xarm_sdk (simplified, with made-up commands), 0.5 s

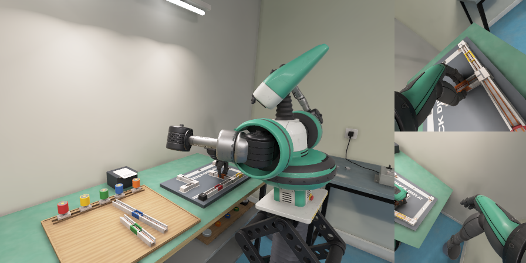R 329 -400 1265, 0 1 -100, 100 0 0, 96, tips 15 -12 123, 21 106 124, 4 106 125, -13 107 122, -28 104 102. L 399 -120 858, 0 2 -100, 0 100 2, 17, tips 15 -32 123, 24 -65 125, 7 -65 125, -10 -43 56, -22 -42 51. Base. Camera -232 833 1351, 64 -74 -21, -75 -66 3
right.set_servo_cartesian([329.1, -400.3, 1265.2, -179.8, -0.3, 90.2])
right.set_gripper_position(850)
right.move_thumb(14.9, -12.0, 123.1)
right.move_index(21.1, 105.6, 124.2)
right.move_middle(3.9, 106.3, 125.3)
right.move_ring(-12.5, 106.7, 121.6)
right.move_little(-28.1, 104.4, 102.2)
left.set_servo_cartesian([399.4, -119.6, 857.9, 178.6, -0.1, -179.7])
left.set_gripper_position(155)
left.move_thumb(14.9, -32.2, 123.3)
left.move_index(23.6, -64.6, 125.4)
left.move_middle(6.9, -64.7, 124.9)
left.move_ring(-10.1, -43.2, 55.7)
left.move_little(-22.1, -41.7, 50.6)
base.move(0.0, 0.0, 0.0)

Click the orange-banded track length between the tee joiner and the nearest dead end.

right.set_servo_cartesian([328.7, -399.8, 1265.7, -179.9, -0.3, 90.2])
left.set_servo_cartesian([398.3, -117.6, 856.1, 178.2, -0.1, -179.8])
left.set_gripper_position(176)
left.move_thumb(14.9, -31.2, 123.3)
left.move_index(23.6, -66.2, 125.3)
left.move_middle(6.6, -66.2, 125.0)
left.move_ring(-10.2, -43.5, 55.6)
left.move_little(-21.4, -41.7, 51.4)
base.move(0.0, 0.2, 0.0)
